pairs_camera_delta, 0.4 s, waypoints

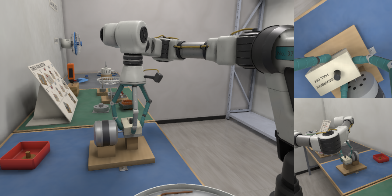R -48 97 692, -2 97 23, -74 14 -66, 52, tips 0 -34 198, 22 14 196, -30 20 199. Camera 357, 0 -97 -24

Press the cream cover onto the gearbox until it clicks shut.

position x=-1 y=-3 z=+2 rotation rx=+0.2 ry=+0.0 rz=-0.1 grip=-15 thumb thumb_x=+0 thumb_y=+27 thumb_z=-7 index index_x=-28 index_y=-17 index_z=-10 middle middle_x=+34 middle_y=-23 middle_z=-12
